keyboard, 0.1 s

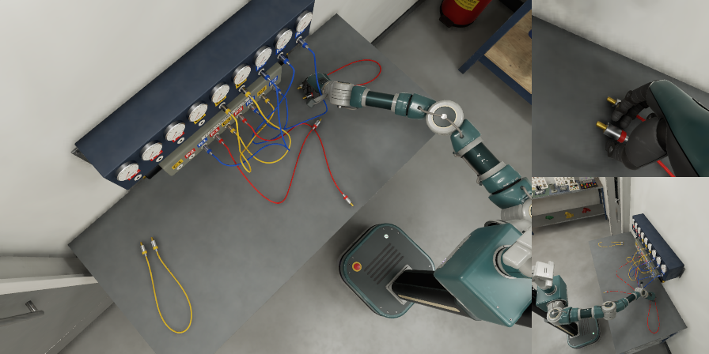R 166 1307 627, -12 99 0, -43 -5 90, 24, tips 15 27 124, 24 67 125, 6 65 125, -10 40 66, -21 39 59. Base. Camera 1322, 0 97 22, 100 0 0

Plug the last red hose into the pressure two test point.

-
